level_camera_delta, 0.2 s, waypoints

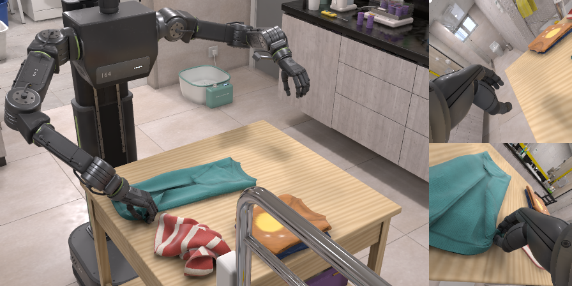R -209 945 1219, 3 100 1, 96 -3 28, 6, tips 14 35 101, 17 50 103, 4 56 104, -11 54 103, -23 56 92. L 254 754 1623, 14 97 -22, -53 26 81, 40, tips 12 -13 104, 18 -66 105, 3 -66 105, -10 -66 102, -23 -68 92. Base. Camera 1776, 0 50 87, 100 1 0

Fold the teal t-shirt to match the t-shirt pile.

R502501501500500500494t501503499i500496499m500496500r500496500l500496500 L500500500500500500501t500500500i500500500r500500500l500500500 B500500500
